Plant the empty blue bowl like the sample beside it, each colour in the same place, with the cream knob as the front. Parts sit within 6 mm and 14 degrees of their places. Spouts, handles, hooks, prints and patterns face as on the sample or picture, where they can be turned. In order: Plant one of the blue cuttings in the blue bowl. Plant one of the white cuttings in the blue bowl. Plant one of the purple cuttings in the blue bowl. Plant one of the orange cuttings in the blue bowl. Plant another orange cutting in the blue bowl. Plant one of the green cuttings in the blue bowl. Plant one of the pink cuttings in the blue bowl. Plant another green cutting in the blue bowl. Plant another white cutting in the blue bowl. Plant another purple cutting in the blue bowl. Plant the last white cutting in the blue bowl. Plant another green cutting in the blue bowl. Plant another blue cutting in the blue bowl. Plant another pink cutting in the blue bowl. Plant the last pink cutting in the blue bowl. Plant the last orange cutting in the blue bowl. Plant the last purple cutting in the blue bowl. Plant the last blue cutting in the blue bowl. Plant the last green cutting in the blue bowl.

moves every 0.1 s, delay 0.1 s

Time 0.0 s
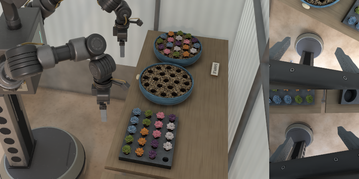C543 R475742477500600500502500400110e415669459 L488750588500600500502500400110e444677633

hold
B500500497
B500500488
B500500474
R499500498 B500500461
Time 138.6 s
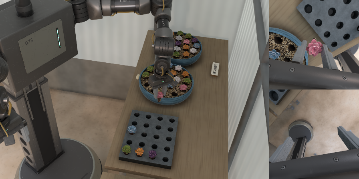C543 R412705397500600500437500422110e355631422 L536785550500600499410500456035e532690606

L505501562501506500500
L504502561501506500500
L504504557500506500500
L504504551500505500500
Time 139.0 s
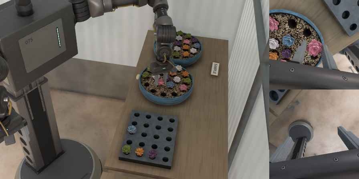C543 R412705397500600500437500422110e355632421 L537786571500600500407500463035e526692627

L504504538500504500500
L502503525501503500500
L501502512
L500500504
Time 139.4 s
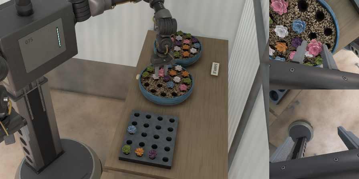C543 R412705397500600500437500422110e355632422 L538787584500600500405500468035e522694637

hold
hold
hold
L500510500
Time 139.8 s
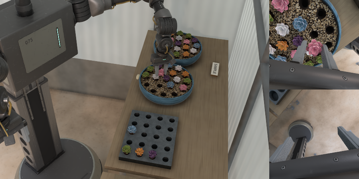C543 R412705397500600500437500422110e355632422 L538787585500600500405500468035e522694637

L500520500
L500530500
L500533500
L500532500
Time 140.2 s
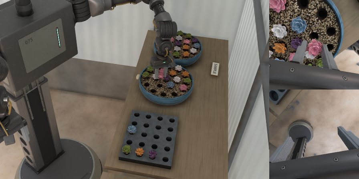C543 R412705397500600500437500422110e355631422 L539795585500600501405500468035e523697635

L500526500
L500517500
L500511500
L500506500
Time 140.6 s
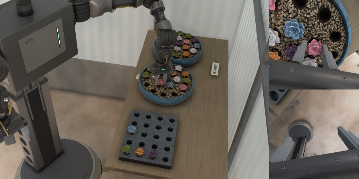C543 R412705397500600500437500422110e355631422 L538804585500600500405500468035e524701633

L500502500
hold
hold
L500500500500500500510
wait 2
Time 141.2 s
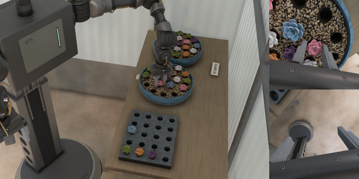C543 R412705397500600500437500422110e355632422 L539805585500600500405500468036e524701632

hold
hold
hold
L499495500
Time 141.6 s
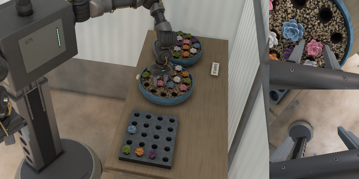C543 R412705397500600500437500422110e355632422 L539805585500600500405500468045e524701632

L499488500
L498479493
L496473480
L491474464e511488477
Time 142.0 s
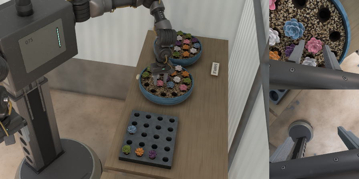C543 R412705397500600500437500422110e355631422 L538799582500600500405500468045e524699632

L488481450500499500500e516490461
L486489443500498500507e518492451
L485494440500496500500
L485497440500496500500
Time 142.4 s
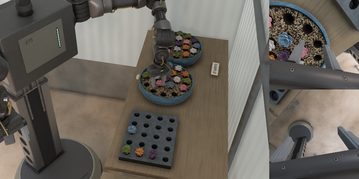C543 R412705397500600500437500422110e355632422 L534794565500600500406500466052e530696616

L485498441500496500500
L485499441500496501500
L484500441499495501500e505501442
L485501440499495500500
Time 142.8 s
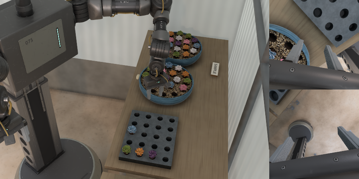C543 R412705397500600500437500422110e355632422 L528793543500600500408500461052e533697593

L485502440500496500500
L485502441500496500500
L485503441500496500500
L485504441499495499500e486504444
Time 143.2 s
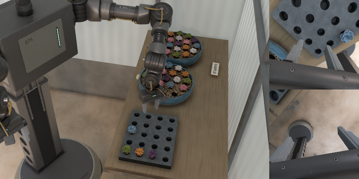C543 R412705397500600500437500422110e355631421 L521794517500600500411500455052e531698571

L485505441500496500500
L485505441500496500500
L485507441500496500500
L486509444499495499500
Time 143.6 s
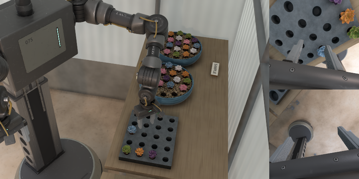C543 R412705397500600500437500422110e355631422 L516796495500600501414500450052e523701549

L487511448499495500500
L489510459499496500500
L493509471
L496506484500499499500
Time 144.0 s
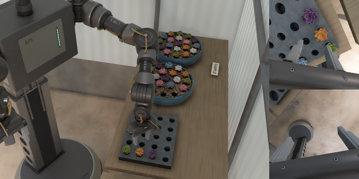C543 R412705397500600500437500422110e355631421 L511800478499600500416499445052e513706534

hold
hold
hold
hold
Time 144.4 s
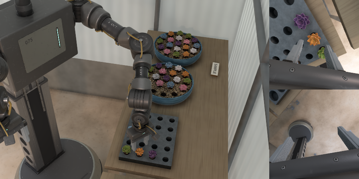C543 R412705397500600500437500422110e355631421 L511801477500600500417500445052e511706532

L500508500
L500516500
L500525501
L501526500499499500497e496515498
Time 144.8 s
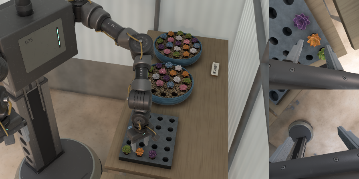C543 R412705397500600500437500422110e355631422 L511806477500600500417500445052e510710531

L500523501499499500496
L500516501500500500500
L500508500500500500497
hold
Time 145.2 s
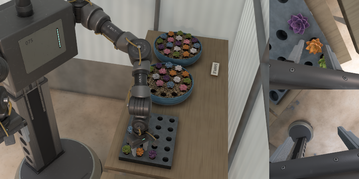C543 R412705397500600500437500422110e355632422 L511812477500600500417500445045e509714530

hold
L500500500500500500497
hold
L500500501500500500497
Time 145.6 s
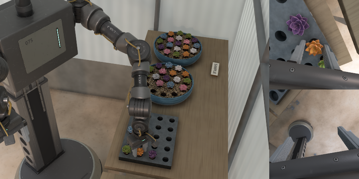C543 R412705397500600500437500422110e355632422 L511813477500600500417500444042e508714530

hold
L500500500500500500497
hold
hold
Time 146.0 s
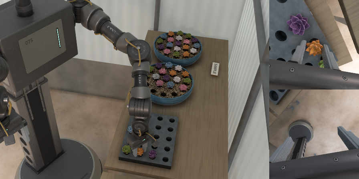C543 R412705397500600500437500422110e355632422 L511813477500600500417500444038e508714530

L500500500500500500497
hold
hold
L499491500
L500481502500500500497
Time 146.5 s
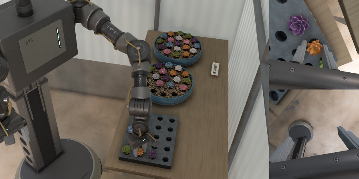C543 R412705397500600500437500422110e355632422 L511811477500600500417500444035e509714530

L501465507500500500496
L502455517500500500508
L503455532e528465534
L504463546500500501508e532471543
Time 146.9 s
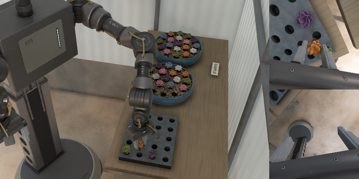C543 R412705397500600500437500423110e355632422 L512796484500600499417500444033e516704538

L505472556
L505480560e527479555
L506484562e523476554
L505489564
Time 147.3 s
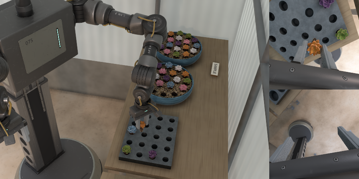C543 R413705397500600500437500422110e355632422 L514789504500600499417499444032e527695558

L505491563
L505495565501500500500
L506496564
L505497564e506496562
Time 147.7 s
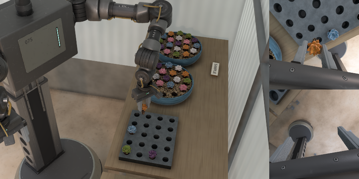C543 R412705397500600500437500422110e354631421 L516786530500600499417500444032e532692580

L505498563e502496562
L505498563e498497564
L505499563e494500566
L505501563e489504565
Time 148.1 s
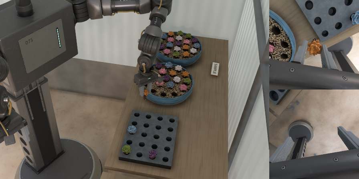C543 R412705397500600500437500422110e355632422 L518785551500600499417500444032e532691605

L505503563e485503567
L506503562
L505504559
L504504553
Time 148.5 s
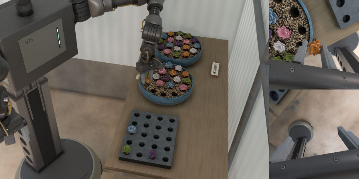C543 R412705397500600500437500422110e355632421 L520787574500600499417499444032e525693630

L503503540
L503502526
L502501513
hold
